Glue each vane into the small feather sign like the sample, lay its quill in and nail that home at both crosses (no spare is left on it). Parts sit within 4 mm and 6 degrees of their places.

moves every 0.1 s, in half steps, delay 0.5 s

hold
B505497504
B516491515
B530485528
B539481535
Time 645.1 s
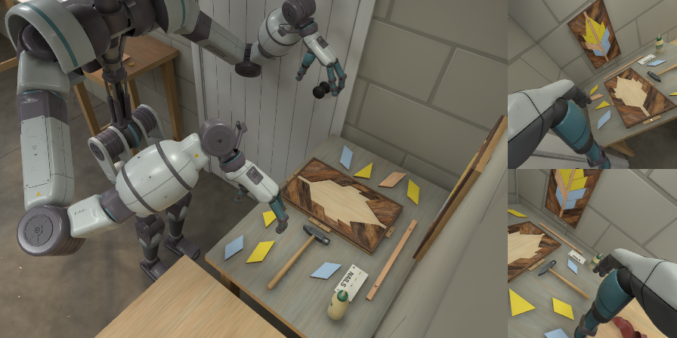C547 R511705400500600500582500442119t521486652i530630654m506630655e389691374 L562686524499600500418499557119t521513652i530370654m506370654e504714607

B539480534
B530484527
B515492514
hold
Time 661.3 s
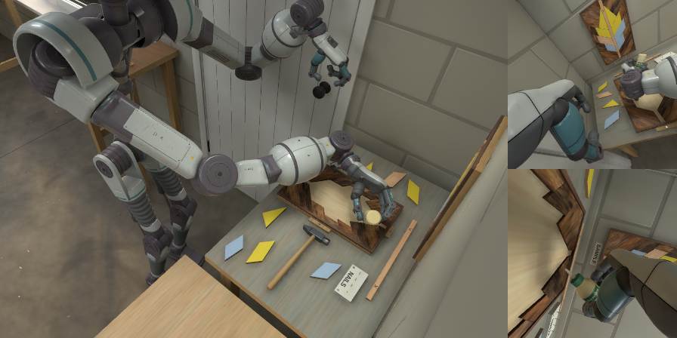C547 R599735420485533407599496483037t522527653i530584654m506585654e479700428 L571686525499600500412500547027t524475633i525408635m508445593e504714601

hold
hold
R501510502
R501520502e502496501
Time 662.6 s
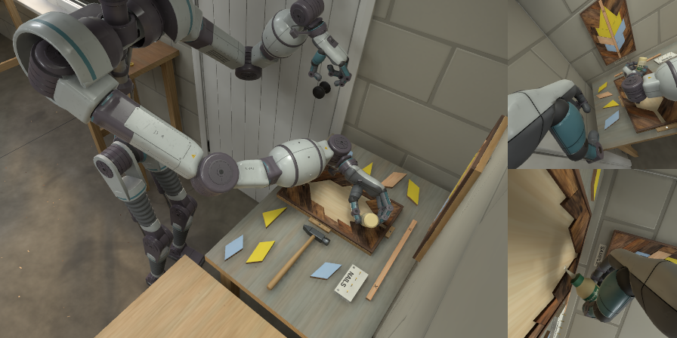C547 R596741422486533406599496484037t522527653i530584654m506585654e478699424 L571686525499600500412499547027t524475633i525408635m508445593e504714601

R443500548
R446500549
R446500549
R445500552e490516507
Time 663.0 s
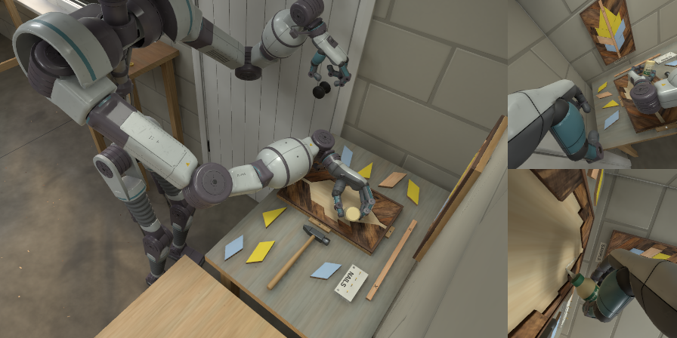C547 R583740430487533407599496485037t522527653i530584654m506585654e473703418 L571686525499600500412499547027t524475633i525408635m508445593e504714601

R446498551
R459492550
R473488550
R502480549e528482531
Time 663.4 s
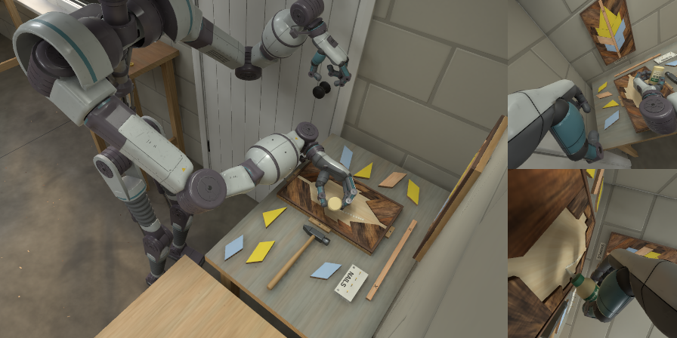C547 R571741439487533407599496485037t522527653i530584654m506585654e469708418 L571686525499600500412499547027t524475633i525408635m508445593e504714601

R527478548e539472541
R541494548e535480556
R542520544
R548522515
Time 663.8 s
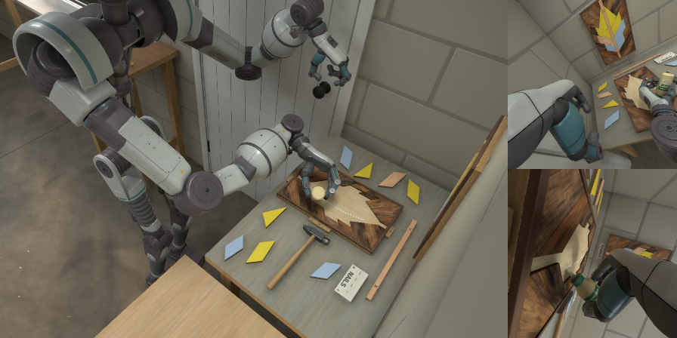C547 R561740450487533407599496484037t522527653i530584654m506585654e468710421 L571686525499600500412499547027t524475633i525408635m508445593e504714601

R554512484
R557504460
R557502452
R556500450
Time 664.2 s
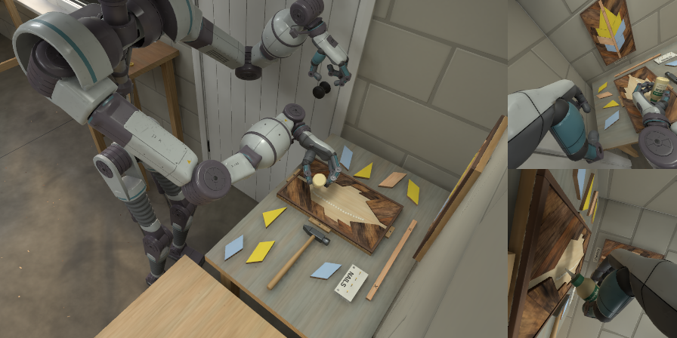C547 R566738460486533407599496484037t522527653i530584654m506585654e475707432 L571686525499600500412499547027t524475633i525408635m508445593e504714601

R557498452e518474497
R557498452e518472499
R556498450e518474503
R554500449e516478504
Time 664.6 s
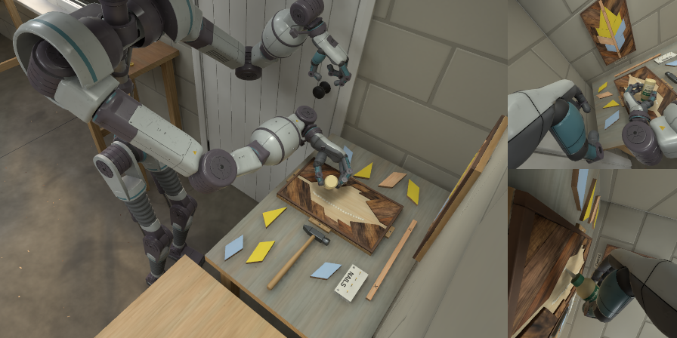C547 R578741457485532407598496483037t522527653i530584654m506585654e478703436 L571686525499600500412499547027t524475633i525408635m508445593e504714601

R553500447e521470500
R550500443e524462495
R546498443e518466497
R540496446e513476500
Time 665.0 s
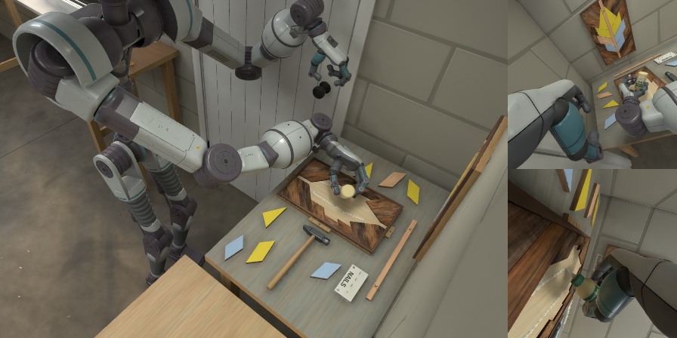C547 R590740447485533407598496483037t522527653i530584654m506585654e482698437 L571686525499600500412500547027t524475633i525408635m508445593e504714601

R531496457
R518486476
R506474492
R502470499
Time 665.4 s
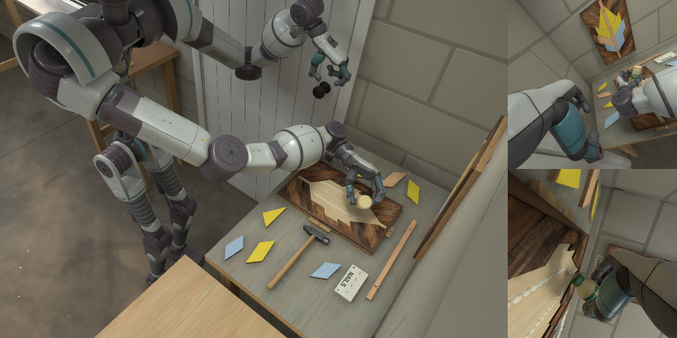C547 R601741436485532407599496483037t522527653i530584654m506585654e487691438 L571686525499600500412499547027t524475633i525408635m508445593e504714601

R500474500
R500484500
hold
hold
